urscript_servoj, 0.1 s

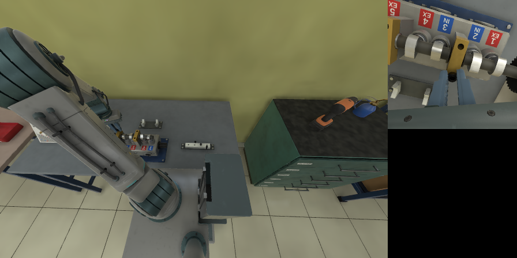R joints 33 22 -18 117 10 42 13, 350 -323 194, 0 0 -100, 94 35 0, 12. Torso joints 604. Base. Head -89 54. Camera -75 77 766, 1 -58 -81, -100 -2 0
servoj([0.5790, 0.3902, -0.3080, 2.0433, 0.1677, 0.7339, 0.2257])
rq_move(227)
set_torso([0.604])
set_base([0.000, 0.000, 0.0000])
set_head([-1.5474, 0.9472])

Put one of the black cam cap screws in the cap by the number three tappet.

servoj([0.4727, 0.4083, -0.4352, 2.0439, 0.2385, 0.7366, 0.6856])
rq_move(254)
set_base([0.000, 0.000, 0.0005])
set_head([-1.5459, 0.9470])
